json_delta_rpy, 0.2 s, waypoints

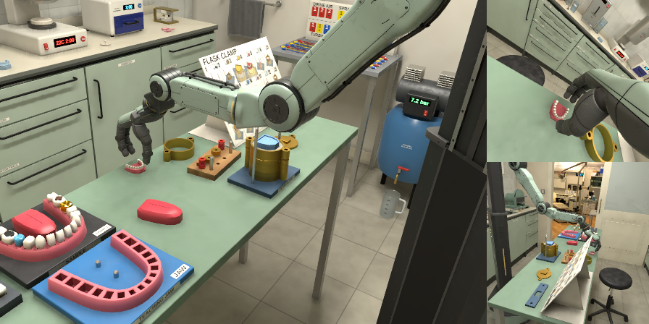R 499 -561 902, -4 -1 -100, 56 -83 -1, 55, tips 19 19 149, 30 94 150, 8 93 150, -13 48 79. Base. Camera 567 557 1489, -28 -83 -48, -95 29 6

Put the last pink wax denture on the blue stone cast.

{"arm": {"position": {"x": -1.0, "y": -0.3, "z": -0.6}, "rotation": {"roll": -0.3, "pitch": -0.3, "yaw": 0.0}, "thumb": {"thumb_x": 0.2, "thumb_y": -0.2, "thumb_z": -0.1}, "index": {"index_x": 0.7, "index_y": -0.5, "index_z": -0.2}, "middle": {"middle_x": 0.0, "middle_y": -0.4, "middle_z": -0.7}, "ring": {"ring_x": 0.0, "ring_y": -0.7, "ring_z": -0.3}}, "base": {"forward": 0.8, "left": 0.0, "turn_left": 0.0}}
